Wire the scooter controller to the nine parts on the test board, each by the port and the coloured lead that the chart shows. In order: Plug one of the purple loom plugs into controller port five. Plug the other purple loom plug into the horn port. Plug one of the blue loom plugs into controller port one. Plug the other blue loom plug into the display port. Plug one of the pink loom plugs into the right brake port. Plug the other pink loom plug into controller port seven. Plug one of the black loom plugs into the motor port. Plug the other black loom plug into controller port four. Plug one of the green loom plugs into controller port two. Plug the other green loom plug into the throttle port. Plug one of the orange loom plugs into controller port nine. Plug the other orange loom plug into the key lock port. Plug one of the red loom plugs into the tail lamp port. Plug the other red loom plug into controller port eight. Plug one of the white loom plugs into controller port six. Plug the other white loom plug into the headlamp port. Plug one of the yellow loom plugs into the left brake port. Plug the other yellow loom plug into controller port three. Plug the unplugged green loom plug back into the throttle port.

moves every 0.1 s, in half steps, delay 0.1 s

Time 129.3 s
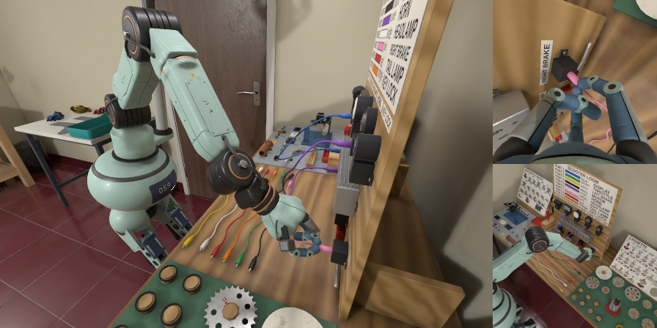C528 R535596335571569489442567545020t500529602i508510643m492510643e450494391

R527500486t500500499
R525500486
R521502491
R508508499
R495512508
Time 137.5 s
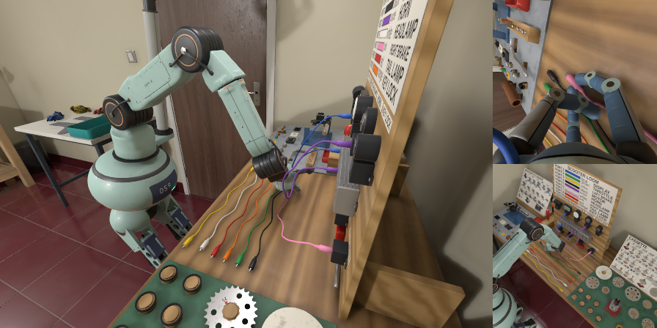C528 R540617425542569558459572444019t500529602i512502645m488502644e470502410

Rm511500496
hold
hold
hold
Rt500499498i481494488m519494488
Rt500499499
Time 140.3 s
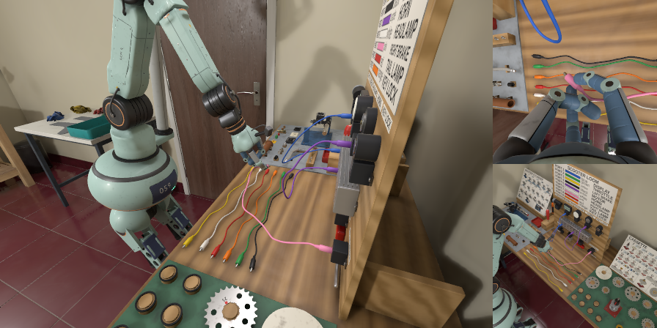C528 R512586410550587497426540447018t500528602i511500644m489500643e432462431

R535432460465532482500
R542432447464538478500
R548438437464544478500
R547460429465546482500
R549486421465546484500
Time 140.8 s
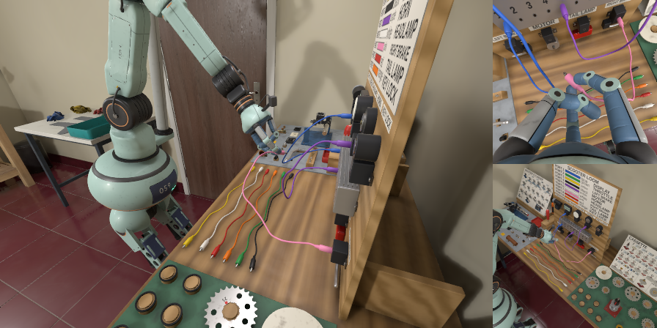C528 R521567396553570452416538461018t500528602i511500644m489500643e429460436

R550512416469544486500
R552530416473538490500
R551538424479528491500
R546534439487520493500
R539524459494510496500
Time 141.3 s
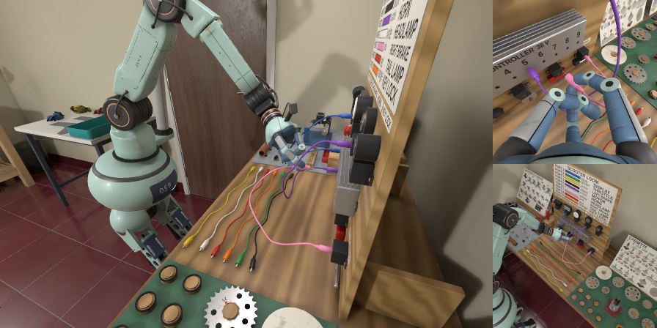C528 R534569373536549420410540483018t500528602i511500644m489500643e453474433

R528514474
R515506489
hold
hold
hold
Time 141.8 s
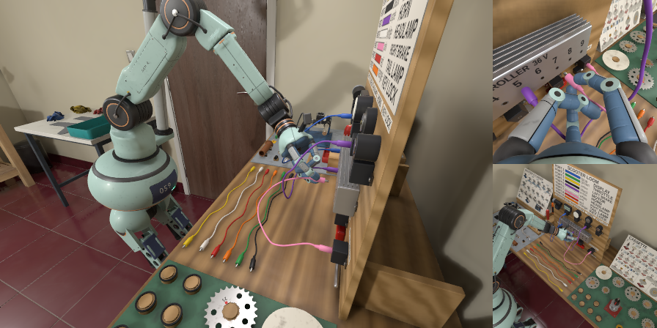C528 R540572367533546418410541486018t500528602i511500644m489500643e460481430

hold
R512500497
R524498494
R522502493
R514504493
R510502495
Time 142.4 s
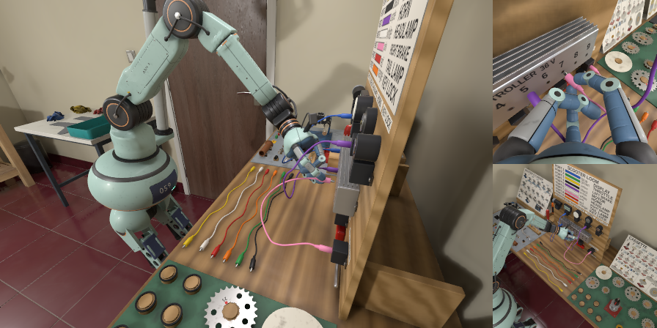C528 R543573366533546418410541486018t500528602i511500644m489500643e462483430

R508500497502500498500
R508498497514500493500
R508496495521500491500
R508498495506500498500
R508502497480500507500
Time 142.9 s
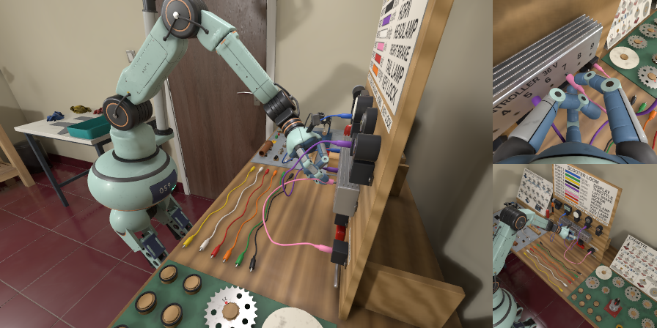C528 R545573365535551422411545490018t500528602i511501644m489501643e461482429

R510504499469500514500
R510504499471500512500
R506500498492498503500
R504498496516500493500
R504498496517500491500
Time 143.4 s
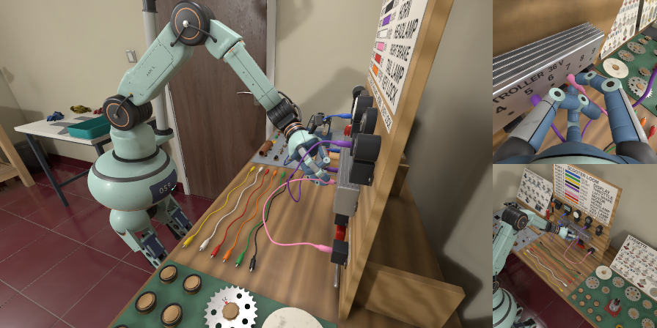C528 R546573365532540414408537483018t500528602i512502644m489502643e465486430

hold
hold
hold
hold
hold
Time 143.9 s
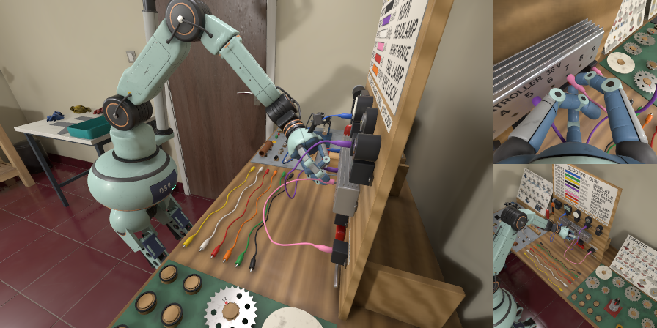C528 R546573365533546417410541486018t500528602i512502644m489502643e463484429

hold
hold
Ri503503498m497503498
Ri508505499m492505499
Ri508505499m492505499
Ri509504498m491504498
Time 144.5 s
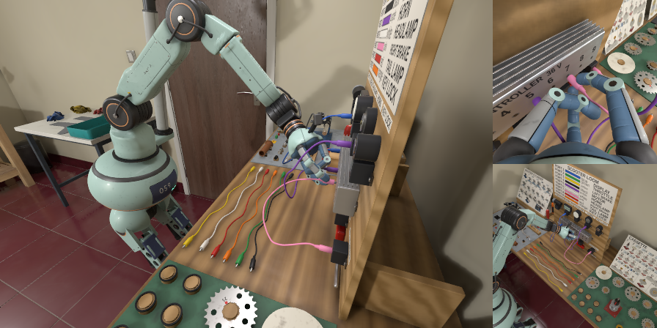C528 R546573365533545417410541486022t500528602i514504643m487504642e463484429

Ri504503502m495504502
Ri499502503m499503503
Rt500500499i495501503m504501503
Rt500500498i496501502m504500503
Rt500500499i497500501
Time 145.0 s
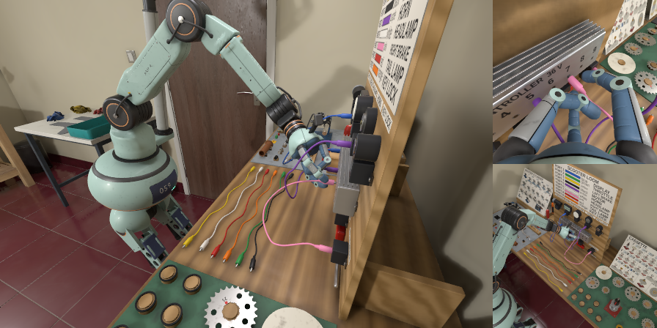C528 R546573365533546417410541486032t500528602i519509645m480510644e463484429

hold
Rm501500501
Rt500500501
hold
Rt500500501
Rt500500501
R496498500500498500500
R484498507498488496500
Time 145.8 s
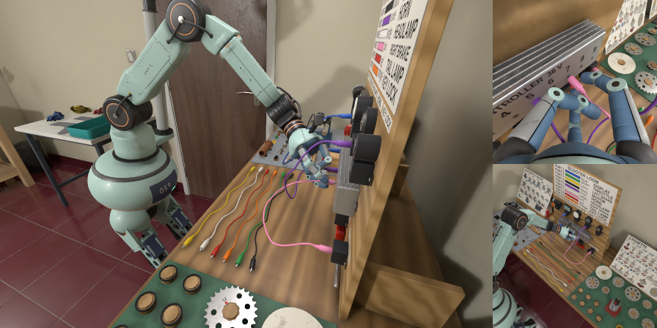C528 R546573365534545418410541486029t500528602i517509646m483509647e463484429

R479498511498482494500
R484498507500488496500
R496500500500496498500
hold
hold
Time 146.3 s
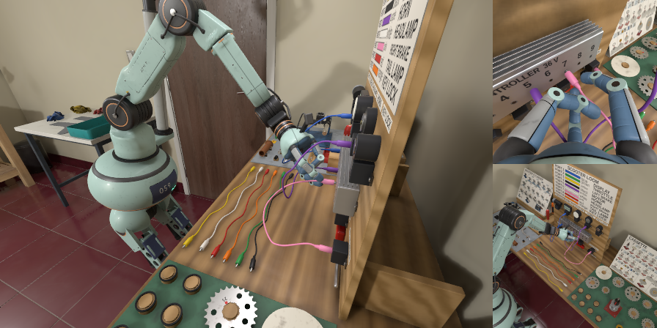C528 R544572367543543421413544477028t500528602i517509646m483509647e460480429

hold
hold
hold
Ri486493495m513492496
Ri482490490m518490490
Ri483490489m518490489
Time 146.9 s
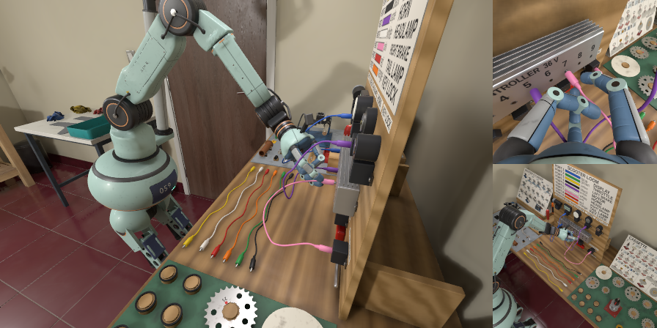C528 R544572367543543421413544477026t500528602i515508646m485508646e460481429

Ri483491488m518491488
Ri482494488m519494488
Ri481496487m520497487
Rt500500499m519498488
Rt500500498
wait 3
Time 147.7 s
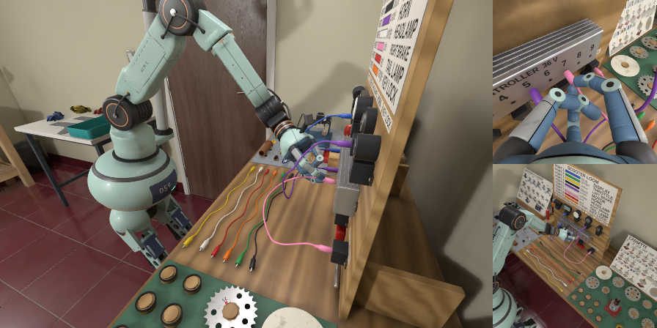C528 R543572367543543420413544477015t500528600i509501641m491501642e460481429

hold
R506502496
R509502491
R515502491
R521502491
R526502492
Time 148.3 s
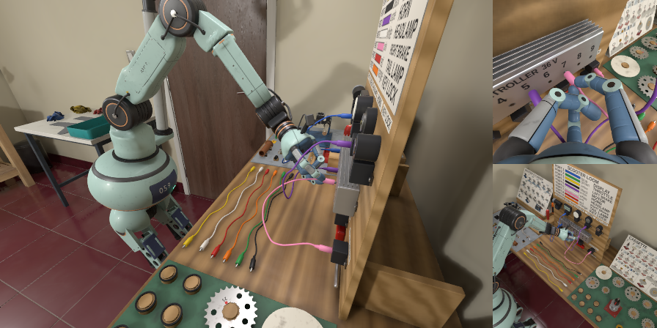C528 R544572366542543420413544478016t500528600i509504641m491504642e460481428

R524500492
R520496495
R518496495
R516496495t500500501
R512498495
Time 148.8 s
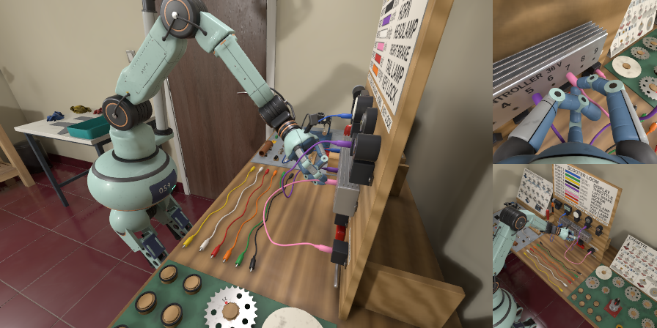C528 R546572366542544420413544478018t500528600i508507642m491507643e461482428

R498502498t500500502
R486504501
R488504501
hold
R496500502
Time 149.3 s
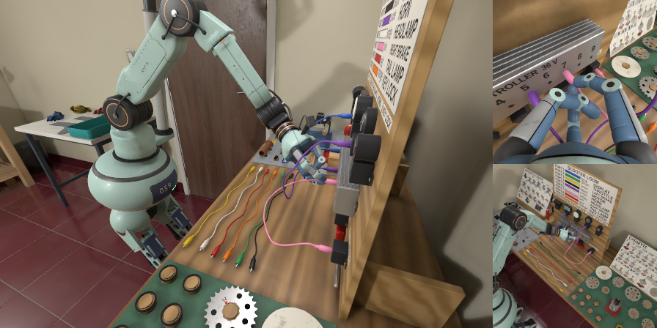C528 R544573365543543421413544477014t500528603i508501641m491501642e460481428

hold
Rt500500498i501503500m499503499
Ri509505500m492505499
Rt500500499i508505499
Rt500500501i508505499m492505499
Ri508506504m493506504
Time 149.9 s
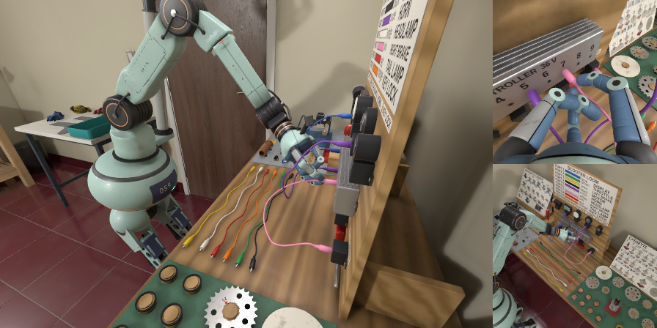C528 R544573366543543420413544477023t500528601i514505640m485505641e460481428

Ri503504505m497504505
Rt500500501i498502504m502502504
Ri498501504m502501503
Rt500500499i498500502
Rt500500498m501500501
